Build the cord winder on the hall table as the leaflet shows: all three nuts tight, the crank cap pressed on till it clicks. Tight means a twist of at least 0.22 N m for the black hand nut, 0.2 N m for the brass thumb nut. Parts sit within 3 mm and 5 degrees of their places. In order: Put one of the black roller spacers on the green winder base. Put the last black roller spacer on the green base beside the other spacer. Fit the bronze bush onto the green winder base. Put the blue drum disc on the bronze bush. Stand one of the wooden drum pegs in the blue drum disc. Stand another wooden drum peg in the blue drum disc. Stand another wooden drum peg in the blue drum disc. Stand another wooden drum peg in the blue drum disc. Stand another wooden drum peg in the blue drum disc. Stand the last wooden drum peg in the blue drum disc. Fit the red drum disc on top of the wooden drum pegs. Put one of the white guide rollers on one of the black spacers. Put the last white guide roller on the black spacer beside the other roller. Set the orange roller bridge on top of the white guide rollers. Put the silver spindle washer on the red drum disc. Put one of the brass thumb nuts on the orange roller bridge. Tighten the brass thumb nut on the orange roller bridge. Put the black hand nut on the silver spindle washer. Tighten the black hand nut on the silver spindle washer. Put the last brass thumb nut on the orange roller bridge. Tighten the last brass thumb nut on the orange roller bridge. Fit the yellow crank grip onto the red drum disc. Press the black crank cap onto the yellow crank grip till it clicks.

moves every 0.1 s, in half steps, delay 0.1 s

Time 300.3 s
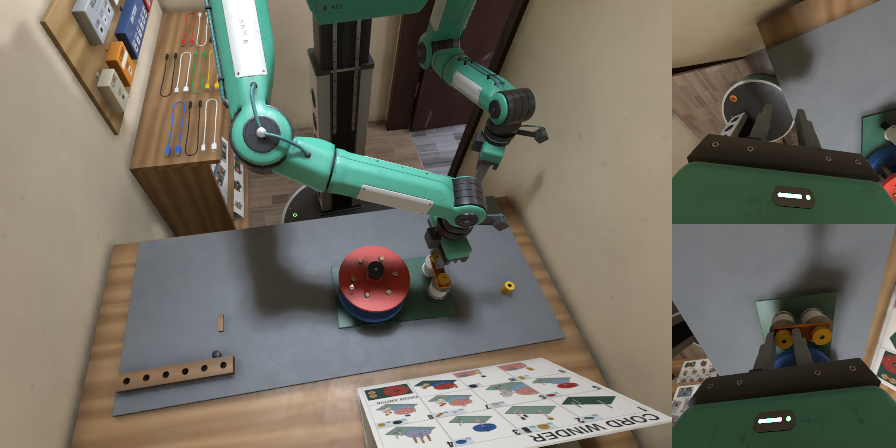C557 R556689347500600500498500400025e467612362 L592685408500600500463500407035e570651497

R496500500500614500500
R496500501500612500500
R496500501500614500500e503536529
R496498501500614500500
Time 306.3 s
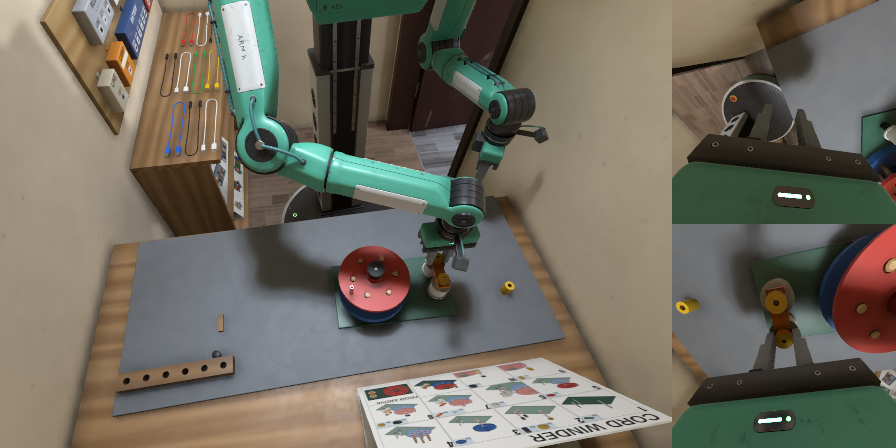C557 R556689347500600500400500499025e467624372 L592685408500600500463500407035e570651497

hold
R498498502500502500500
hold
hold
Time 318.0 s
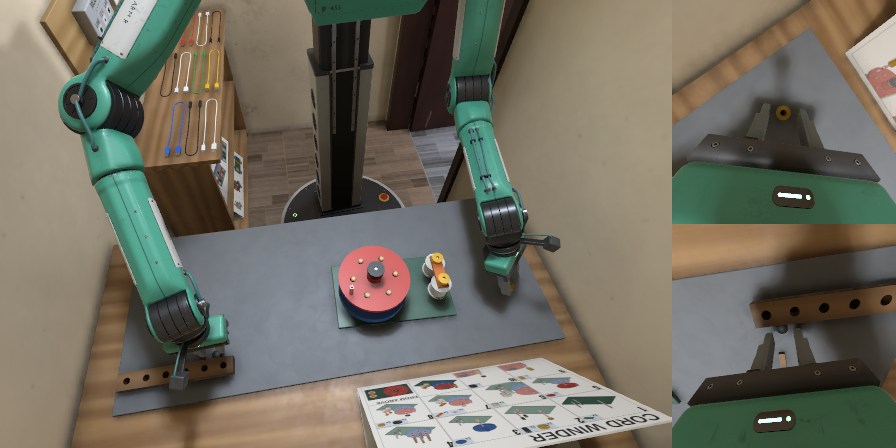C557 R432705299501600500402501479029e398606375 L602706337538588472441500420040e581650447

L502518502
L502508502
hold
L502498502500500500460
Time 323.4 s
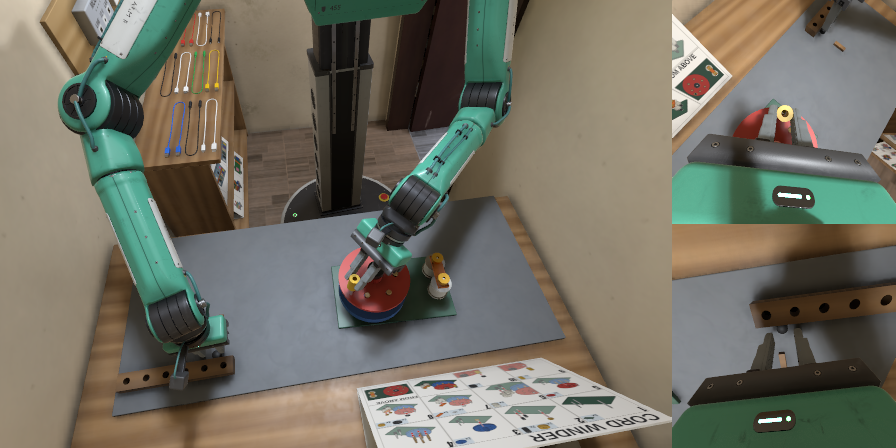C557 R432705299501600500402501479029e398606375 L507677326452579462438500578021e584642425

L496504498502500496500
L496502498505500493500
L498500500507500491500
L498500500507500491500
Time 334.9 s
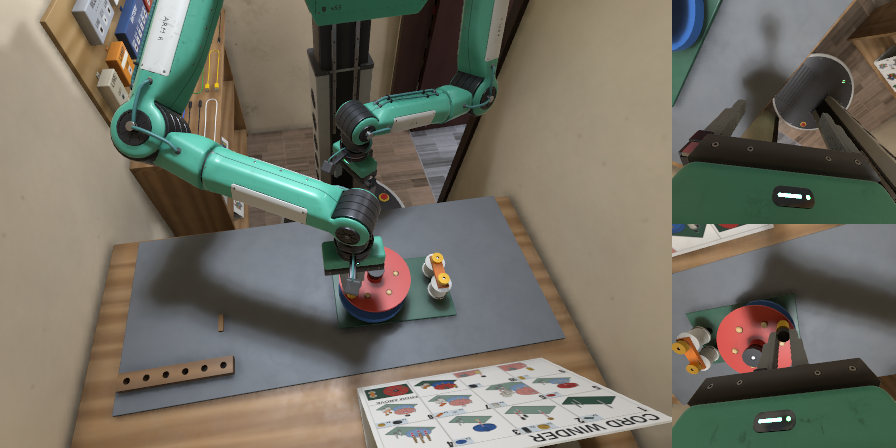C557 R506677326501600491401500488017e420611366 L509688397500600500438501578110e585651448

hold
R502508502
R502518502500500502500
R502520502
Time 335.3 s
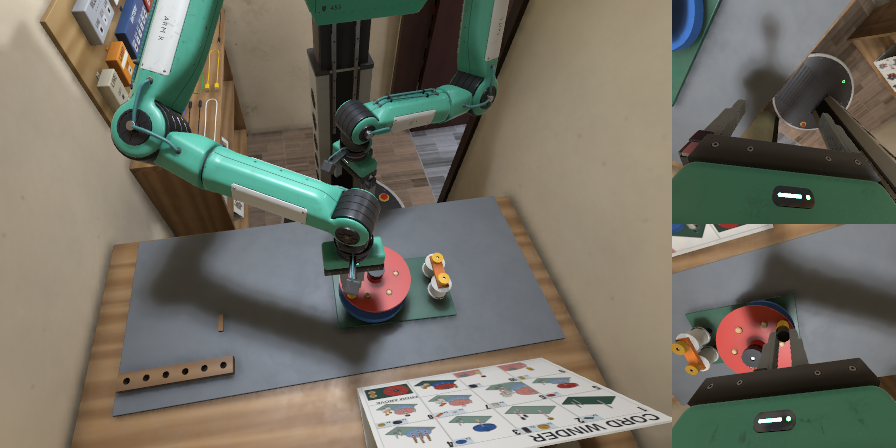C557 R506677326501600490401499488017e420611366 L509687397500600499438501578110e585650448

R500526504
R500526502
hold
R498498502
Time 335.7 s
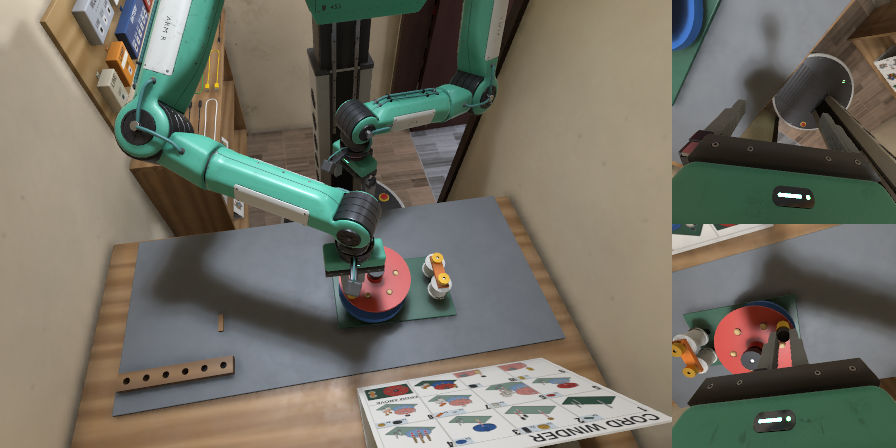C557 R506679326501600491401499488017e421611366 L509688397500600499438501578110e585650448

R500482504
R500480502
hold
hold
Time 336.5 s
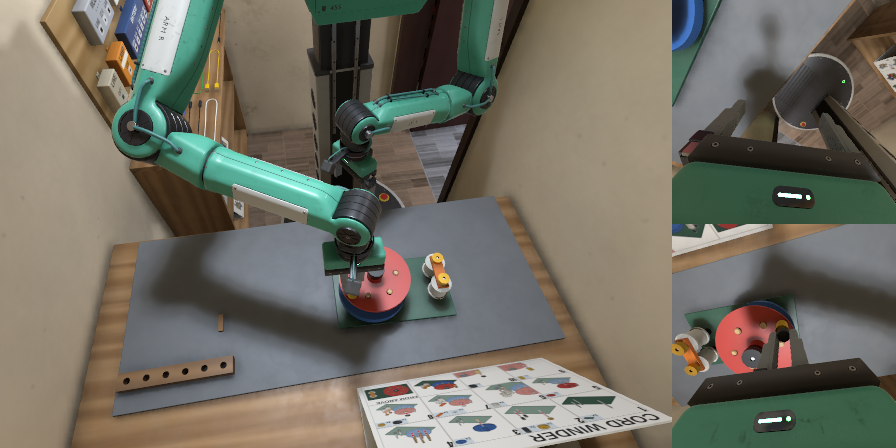C557 R506678326501600491401500488017e421611366 L509687397500600499438501578110e585650448

R498532502
R498526502
R496522501
R498502502
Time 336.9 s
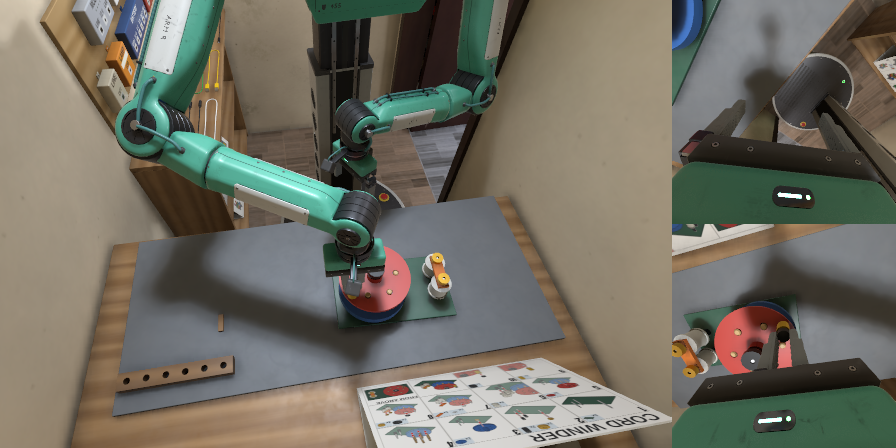C557 R507679326501599490401500488017e421611366 L509688398500600499438501578110e585650448

R498484504
R498480502
R498484502
hold
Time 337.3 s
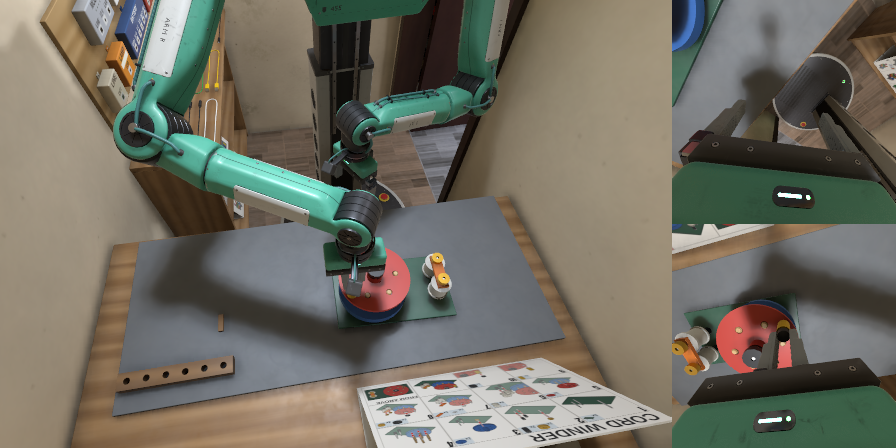C557 R507678326500600492401499488017e421611366 L509688397500600500438501578110e585651448

hold
hold
R498492498
R498496498498500500510e499492496
hold
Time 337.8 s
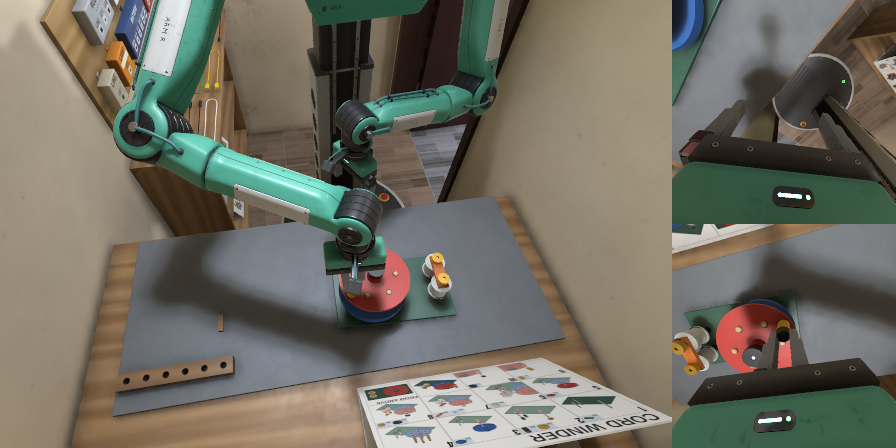C557 R507678326500600491401499488018e421610365 L509687397500600500438501578110e585650448

hold
hold
hold
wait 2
R500484504
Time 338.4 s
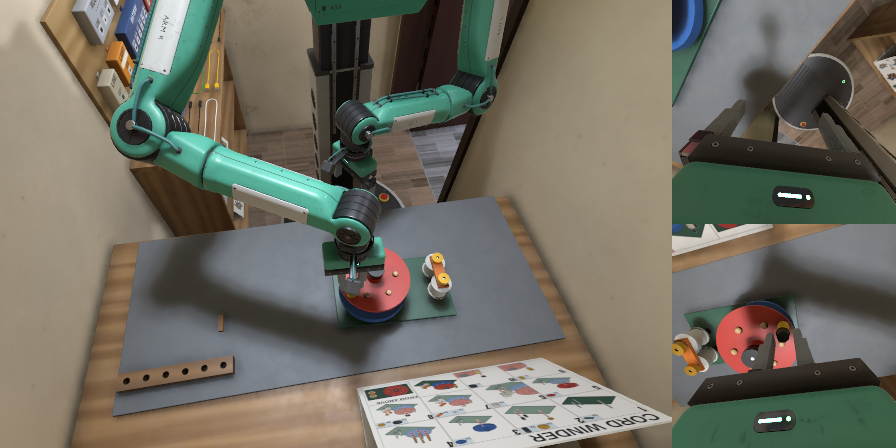C557 R506678326500600491401499488027e420610365 L509688397500600500438501578110e585650448

R496466503
R484450502502500500500
R467442504504500500500
R447438508508500499500
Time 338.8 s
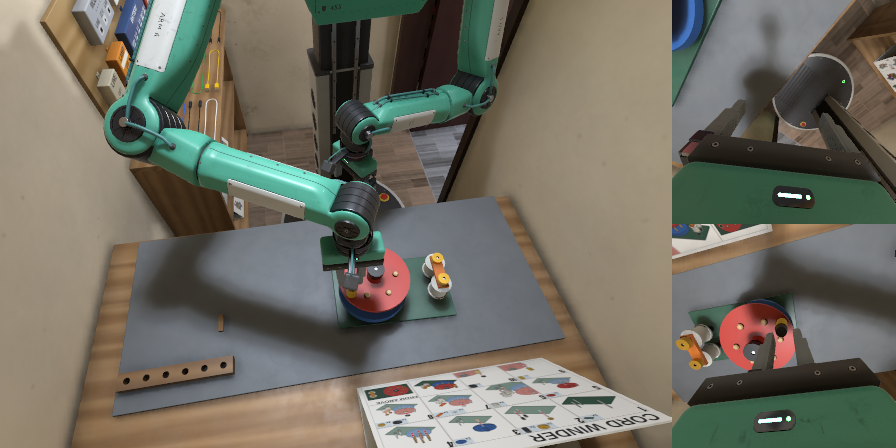C557 R504670326500600491401499488027e416606365 L509688397500600500438501578110e585650448

R434440510510500499540
R435446508508500501540
R445452507506500501540
R459464505506500501540
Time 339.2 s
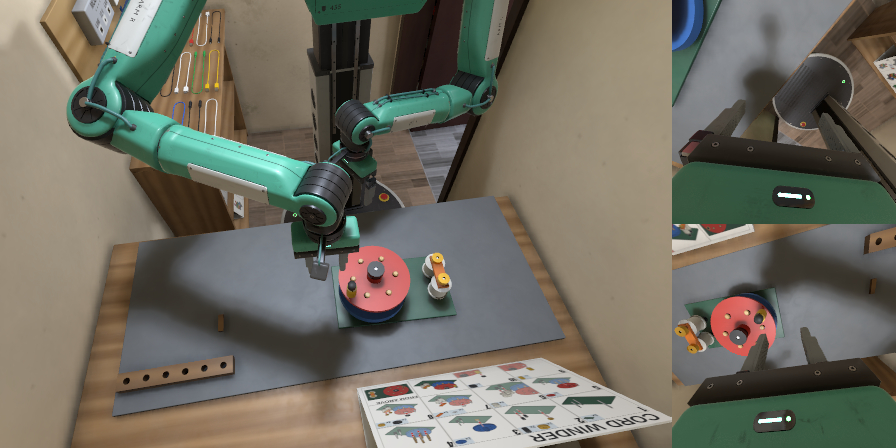C557 R490658328501600497401500487070e404599367 L509688397500600500438501578110e585650448

R473476505506500501532
R488486502
hold
hold
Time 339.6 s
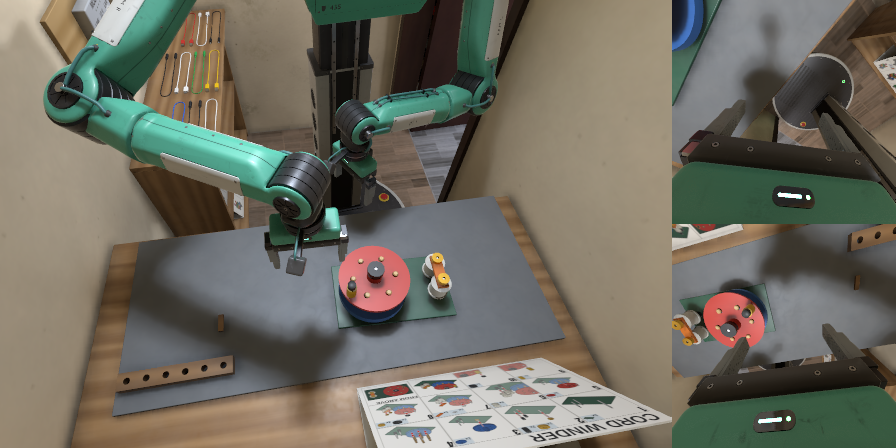C557 R485654328501600500401501487109e401597367 L509688397500600500438501578110e585650449

R501500504
hold
hold
hold
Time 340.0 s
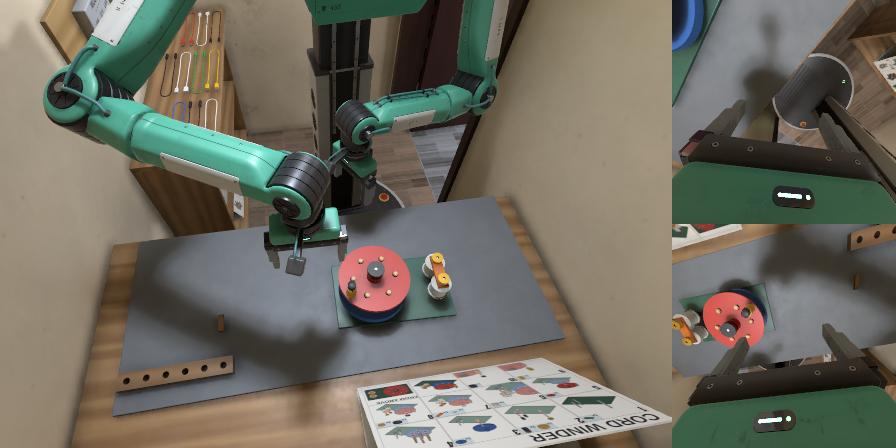C557 R485654328500600500401500487109e401597368 L509688397500600500438501578110e585650448

hold
hold
hold
hold
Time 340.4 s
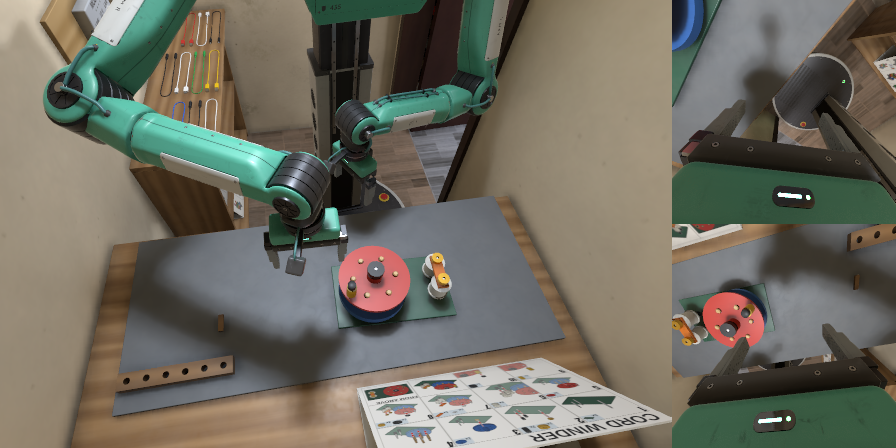C557 R485654328500600500401500488109e401597368 L509688397500600500438501578110e585650448

hold
hold
hold
hold
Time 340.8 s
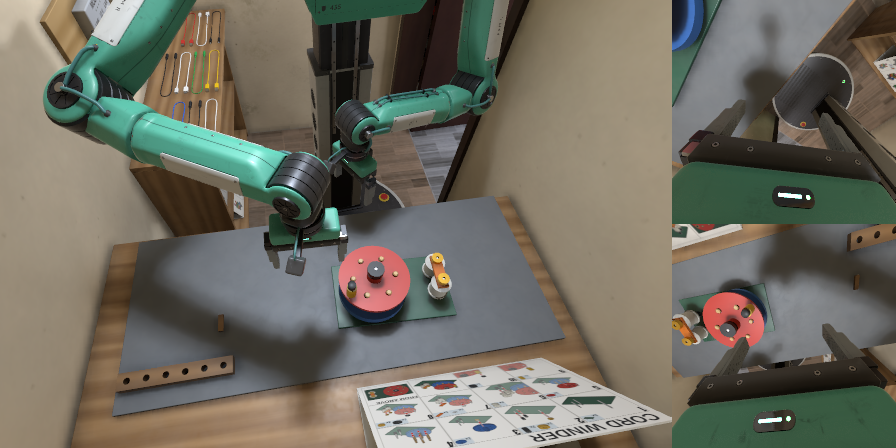C557 R485654328500600500401500487109e401597368 L509688397500600500438501578110e585650448

done
